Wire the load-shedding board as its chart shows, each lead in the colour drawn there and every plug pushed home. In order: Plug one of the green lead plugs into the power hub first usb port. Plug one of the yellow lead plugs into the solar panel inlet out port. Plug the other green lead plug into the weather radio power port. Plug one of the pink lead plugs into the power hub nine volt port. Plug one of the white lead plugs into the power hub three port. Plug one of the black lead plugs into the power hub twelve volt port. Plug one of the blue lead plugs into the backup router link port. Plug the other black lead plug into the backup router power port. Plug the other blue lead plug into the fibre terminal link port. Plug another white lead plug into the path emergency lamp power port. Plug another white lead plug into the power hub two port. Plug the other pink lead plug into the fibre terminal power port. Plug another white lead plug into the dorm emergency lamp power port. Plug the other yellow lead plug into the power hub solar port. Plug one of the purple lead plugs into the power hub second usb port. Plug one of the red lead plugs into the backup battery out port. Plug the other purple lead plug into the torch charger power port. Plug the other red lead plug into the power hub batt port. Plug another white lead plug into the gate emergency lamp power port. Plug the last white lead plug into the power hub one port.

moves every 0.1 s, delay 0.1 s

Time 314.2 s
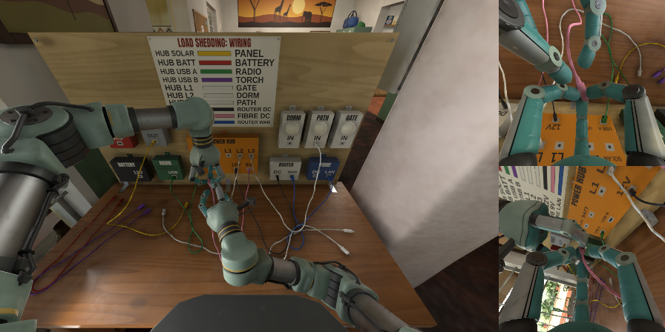C536 R470595348459496591483598496023t500481646i517510646m484510646e559627289 L466597359499600500417499444009t500515632i509494631m490494632e413531313 E500536

R496499508t500507497i491495496m509494495
Rt500501499i498499499m502498499
Rt500506498i492496497m508495497
Rt500499502i502501503m498502503
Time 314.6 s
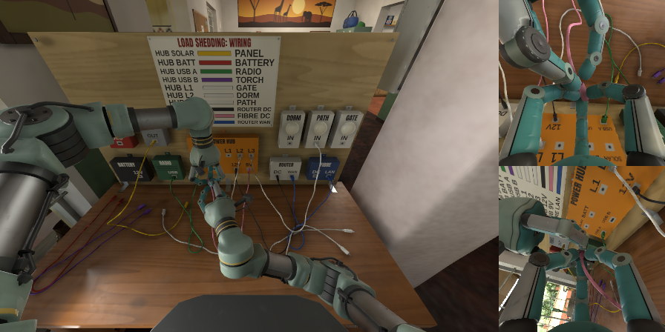C536 R469595351459496591483598496011t500486644i512507644m490506644e557625291 L466597359499600500417499444009t500515632i509494631m490494632e413531313 E500536

Rt500500502i500500502m500500502 Li500506498m503507496
Rt500500503i501500503
Rt500499500i500500501m499500500
Rt500506497i493496496m507496496
